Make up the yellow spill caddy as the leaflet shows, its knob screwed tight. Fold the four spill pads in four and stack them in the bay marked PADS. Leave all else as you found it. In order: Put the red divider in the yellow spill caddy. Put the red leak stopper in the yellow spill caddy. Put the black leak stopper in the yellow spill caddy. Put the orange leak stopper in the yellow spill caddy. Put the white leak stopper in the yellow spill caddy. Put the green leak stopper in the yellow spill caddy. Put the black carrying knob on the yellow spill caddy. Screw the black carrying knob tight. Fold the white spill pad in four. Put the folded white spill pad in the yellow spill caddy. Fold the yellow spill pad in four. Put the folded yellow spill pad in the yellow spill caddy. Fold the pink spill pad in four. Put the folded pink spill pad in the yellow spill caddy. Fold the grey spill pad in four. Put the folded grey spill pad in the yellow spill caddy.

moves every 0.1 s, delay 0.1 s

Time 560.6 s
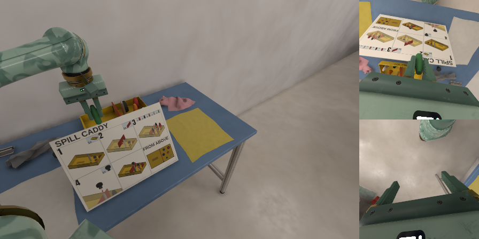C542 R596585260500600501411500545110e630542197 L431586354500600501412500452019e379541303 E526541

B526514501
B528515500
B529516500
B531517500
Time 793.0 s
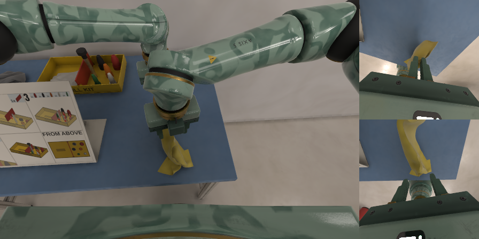C558 R493598305497600509597500525055e565533312 L485603337504598483597500524008e421534311 E500557

R509487503503492502500 L499490500501503500500
R513491505504488502500 L498484501502505500500
R515494507504487502500 L498480501502507501500
R515495508504486503500 L497476500502509501500
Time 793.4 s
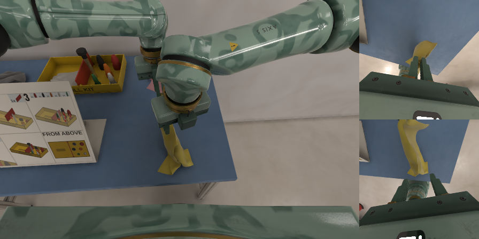C558 R497593307493599513592501538055e570528310 L484598338503599485598499519008e420531311 E500557

R515495508505485503500 L497473500503509500500
R515495507505486503500 L497472501503509500500
R515495507504486503500 L497472501503510501500
R516495507504486503500 L497472501503510501500
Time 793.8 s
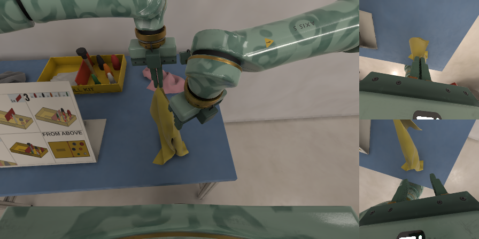C558 R504591310486597517582502557055e582527308 L483587338501599489600499504003e418525310 E500557

R516496508505486504500 L497472500502510500500
R515496508505485504500 L496472500503511500500
R514495507504485503500 L497472500503512500500
R513495508504486504500 L497472499503513499500
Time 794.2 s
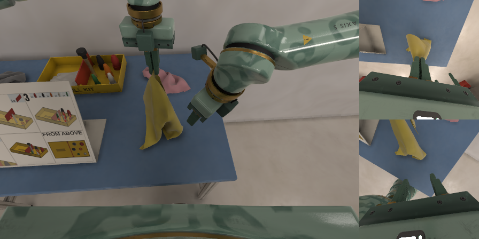C558 R510589314476595520567501574055e594527302 L481575338500600494599500488003e417519309 E500557

R512497510504487506500 L497472499503512499500
R511498511503487507500 L497474500502511500500e498485495
R509498511502487508500 L498476500502511500500
R508498512502487508500 L498481500502509500500
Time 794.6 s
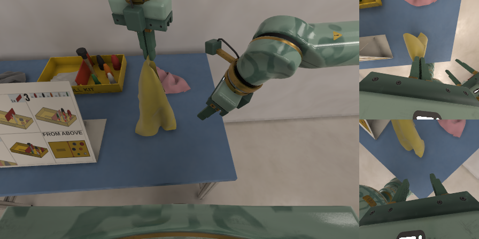C558 R516588318464591519550502587055e605529295 L480563338500600498595500470003e415513307 E500557

R508498512502487508500 L498486499501506500500
R508498512502487509500 L499491499501503500500
R509498512503487509500
R510498512503488508500
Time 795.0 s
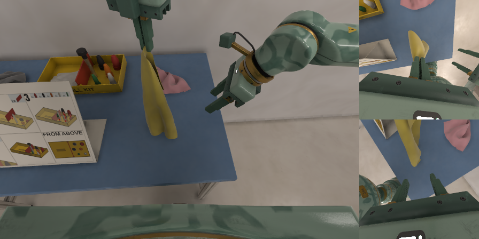C558 R520587324450585513531504595055e613533289 L480558338500600500593500463003e415510306 E500557

R509498512502488508500
R508498511502487508500 L499500500
R509498511503487508500
R509497511503487508500
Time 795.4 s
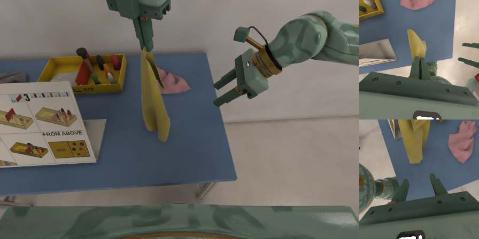C558 R524587329438578506513503599055e617537285 L480558338500600500593500463003e415510305 E500557

R508498509502488508500
R506498507502491506500
R504499505501494505500
R502499503501496503500
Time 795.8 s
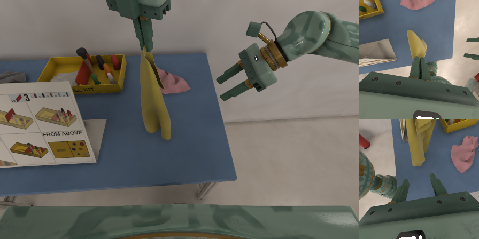C558 R527586333430572498497500600055e617540284 L480558338500600500593500463003e415510305 E500557

hold
hold
hold
hold
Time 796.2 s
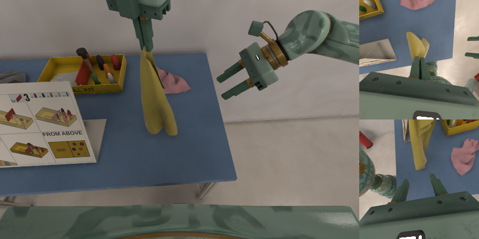C558 R527586333429570496494499600055e617541284 L480558338500600500593500463003e415510306 E500557

hold
hold
hold
hold
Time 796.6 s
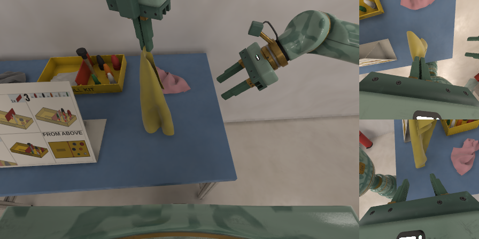C558 R527586333429571496494499600055e617541284 L480558338500600500593500463003e415510306 E500557

hold
hold
hold
hold
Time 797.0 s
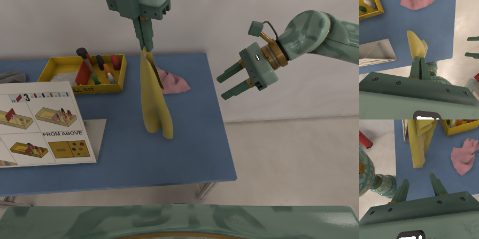C558 R527586333429571496494499600055e617541284 L480558338500600500593500463003e415510306 E500557

hold
hold
hold
hold
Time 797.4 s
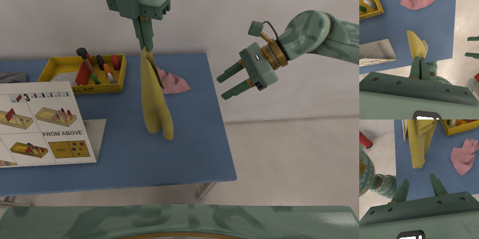C558 R527586333429571496494499600055e617541284 L480558338500600500593500463003e415510306 E500557

hold
hold
hold
hold
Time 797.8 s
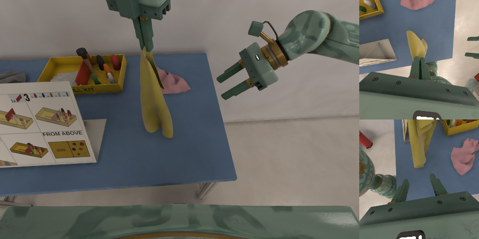C558 R527586333429571496494499600055e617541284 L480558338500600500593500463003e415510306 E500557

hold
hold
hold
hold
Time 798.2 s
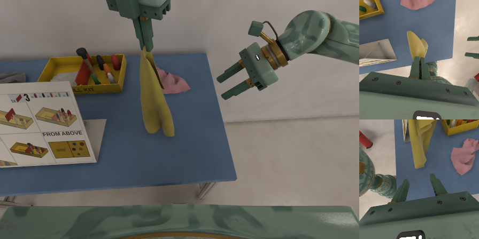C558 R527586333429571496494499600055e617541284 L480558338500600500593500463003e415510306 E500557

hold
hold
hold
hold
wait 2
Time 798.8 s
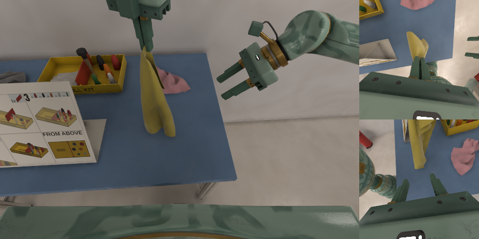C558 R527586333429571496494499600055e617541284 L480558338500600500593500463003e415510306 E500557

hold
hold
hold
hold
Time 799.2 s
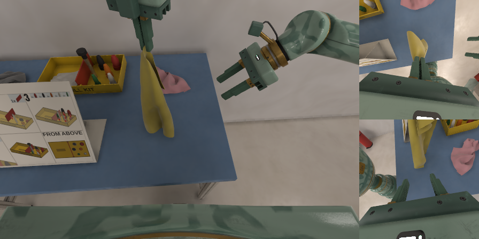C558 R527586333429571496494499600055e617541284 L480558338500600500593500463003e415510306 E500557

hold
hold
hold
hold
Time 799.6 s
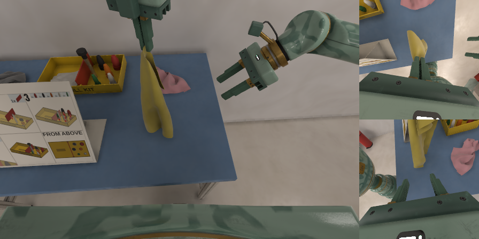C558 R527586333429571496494499600055e617541284 L480558338500600500593500463003e415510306 E500557

hold
R499503499500500497478 L500503503501499500500
R498507498500500495500 L500506507502497500500
R497511497500500493500 L500509511502495500500
R496513496501500490500 L501512513503494500500
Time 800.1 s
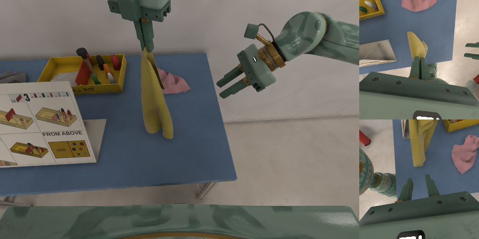C558 R527588333433574496494500600033e616541285 L480560340500600502594501466003e415511306 E500557

R495515496501500488500e491489511 L501514516504494500500
R495516496501501488500 L500515517504493499500
R495517496501500488500 L500517517504492499500
R495517495501500487500 L500518517504492499500
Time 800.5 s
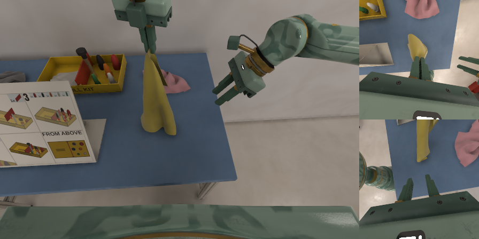C558 R525595331446584498495500600033e613537289 L480566347500600507597501476003e417515308 E500557

R495517495501500487500 L500518515504493498500
R495516496501500488500 L500519514505494497500
R495516496500500487500 L500519514505493497500
R495516496501500487500 L500519514504493497500
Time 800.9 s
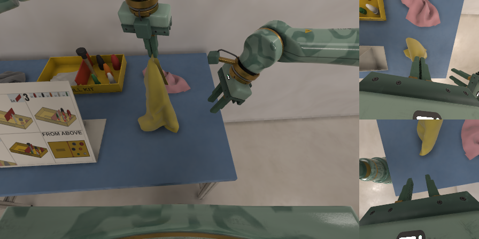C558 R523602330463593498495500600033e606535295 L480575355502599513599499486003e417521309 E500557

R496515496501500489500 L500519513504494497500
R497513496501500490500 L500520513504494497500e499511501
R497510497501500492500 L500519514504493497500
R498507497500500494500 L500519513504494497500
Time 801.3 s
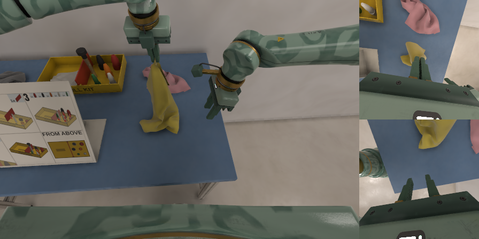C558 R521609328479598499495500600033e597533301 L481584361505598518600495496003e417527310 E500557

R499504498500500496500 L500520513504494497500
L500520512504494497500
L500521510503495497500
L499521509503495498500
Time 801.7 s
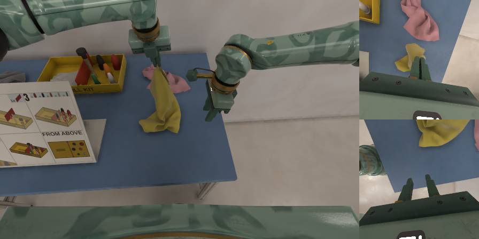C558 R520610328484599499495500600033e593533303 L481592367508597524599491505003e418533311 E500557

L499521509503495498500
L499522509503495498500
L499522509503495498500
L499521509503495498500
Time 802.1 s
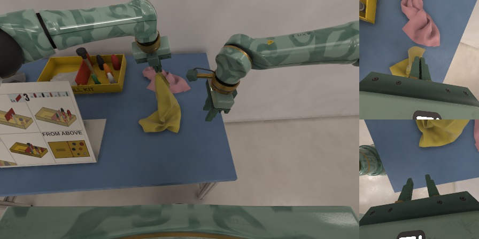C558 R520610328484599499495500600033e593533303 L480602371509596528598488512003e419540311 E500557

L499519508503496498500
L499517507503496498500
L500514506502497498500
L500510504501498499500
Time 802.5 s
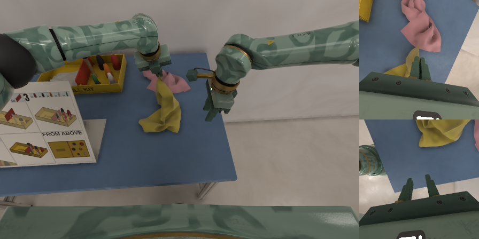C558 R520610328484599499495500600033e593533303 L480610374509594531597484518003e420545311 E500557

L500505502
hold
hold
hold
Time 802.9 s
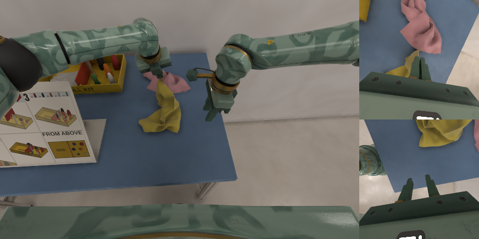C558 R520610328484599499495500600033e593533303 L480613376510594532597483519003e421547311 E500557

hold
hold
hold
hold
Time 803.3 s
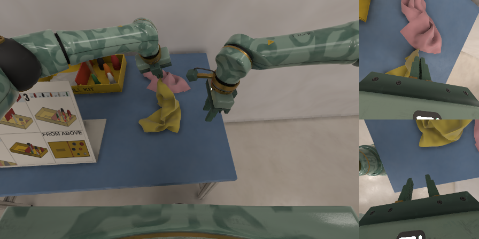C558 R520610328484599499495500600033e593533303 L480613376510594532597483519003e421547311 E500557

R501500498500498500500 L502502498
R502500497500496499500 L505505497500499502500
R503499496501493498500 L509508496499499503500
R504499495501490498500 L511510495499499503500
R504500494501489498500 L512512494498499503500
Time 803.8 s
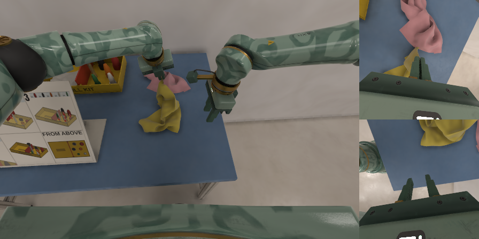C558 R521610327485599499489500599033e593532303 L482615375507594532597486520003e424548311 E500557

R504500494501488498500 L514513494498500503500
R505499494501488497500 L515513494498501503500
R505499493501488497500 L514513494498501503500
R505499493501488497500 L514514493498501502500
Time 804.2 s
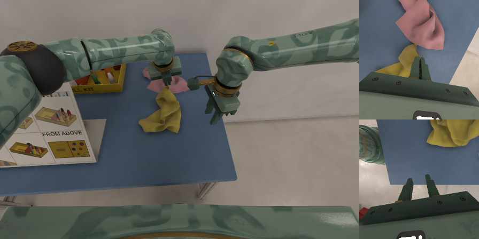C558 R523610325488599498473499596033e593530303 L487620373503595530597490521003e432551311 E500557

R505500494501488498500 L514513493498501502500
R505500494501488498500 L514513494498501502500
R505499494501488497500 L515514493498501502500
R505499494501488497500 L515513493498501502500
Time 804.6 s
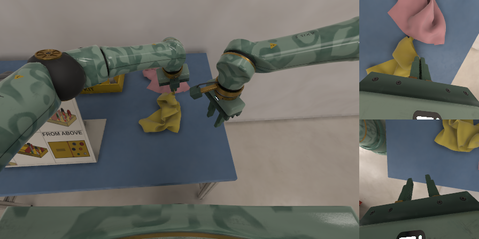C558 R525610322493600498454499589033e593528303 L494627370500597526598495519003e441555310 E500557

R504500494501488497500 L514513493498501501500
R504500494501489498500 L514513493498501501500
R504499495501490498500 L514513493498501501500
R504499496501492498500 L514514492498502501500
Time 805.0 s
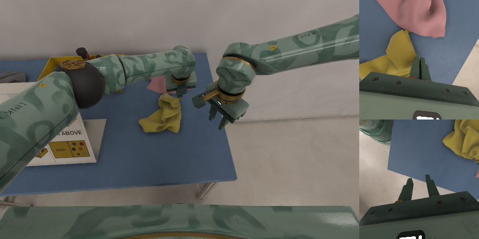C558 R527610319498600499439499579033e593526303 L501633367498597522598498518003e450558308 E500557

R502499497501494499500 L514514492498502501500
R501500498 L512513493498501501500
L511511494498501501500
L510509495498501501500
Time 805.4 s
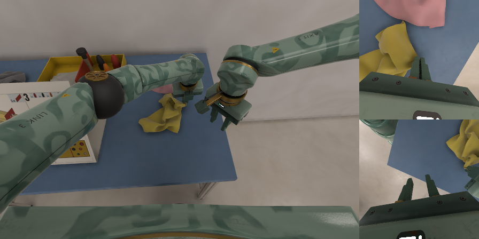C558 R528610318499600500432500573033e593525303 L506639364497598519599500516003e459562305 E500557

L507506496499501501500
hold
L501500500
hold
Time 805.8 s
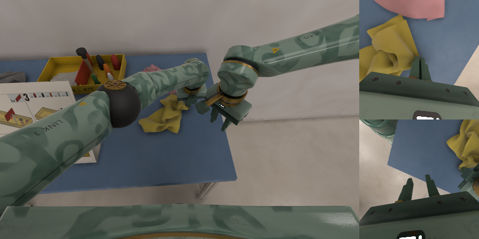C558 R528610318499600500432500573033e592525303 L509642363496598517599501514003e467564301 E500557

hold
hold
R503499498500497499500
R508499497500495499500 L500499499
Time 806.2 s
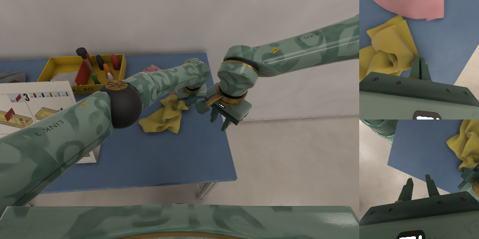C558 R528610318499600500432500573033e592525303 L510642363496598517599501514003e467564301 E500557

R512499496500493500500 L502500496
R515499495500490500500 L505500493500501500500
R518500494500488500500 L507500490500502500500
R520500493500488500500 L509500487500502501500
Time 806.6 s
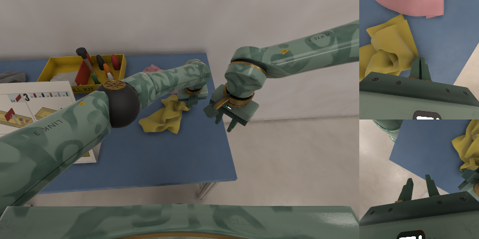C558 R533610317500600500424500565033e596523300 L511642361497598517599501514003e466564301 E500557

R521499493500488500500 L511501484499503501500e499498501
R520499493500488500500 L512501482499503500500e498497502
R518499494500488500500 L511501481499502499500
R516500494500489499500 L509502481498502499500
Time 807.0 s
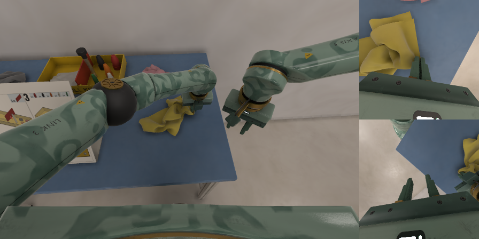C558 R542610314500600500413500550033e604522295 L515643355496598517600502510003e464564302 E500557

R513500495500492499500 L508501482498502499500
R510499497500494500500 L508501483498502499500
Re505504496 L506501486499502499500
L504501490499501499500
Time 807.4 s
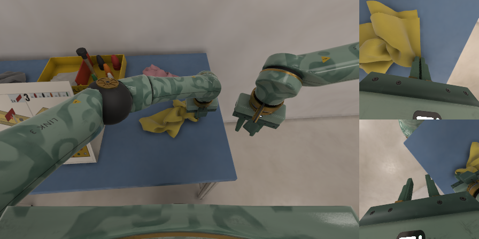C558 R548610312500600500407500538033e608521291 L519644347498599515600501507003e462564303 E500557

R500500500 L502500495
hold
hold
hold
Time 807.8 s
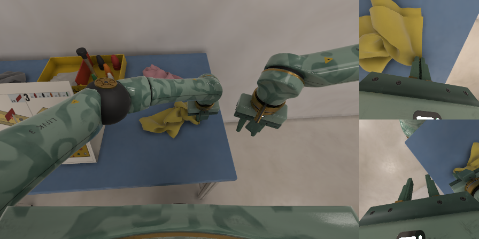C558 R549610312500600500407500537033e609522291 L520644344499599514600500506003e461564303 E500557

L500499499500500500526
hold
hold
hold
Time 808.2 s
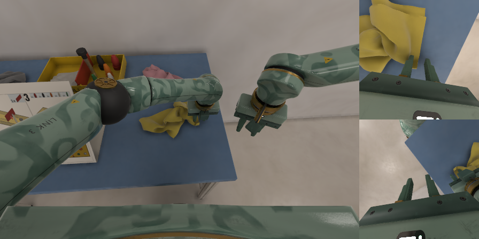C558 R549610312500600500407500537033e609522291 L520644344499599514600500506029e461564303 E500557

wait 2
L500496499
L500490499
L500483499
L499477499
L494475500500499499500
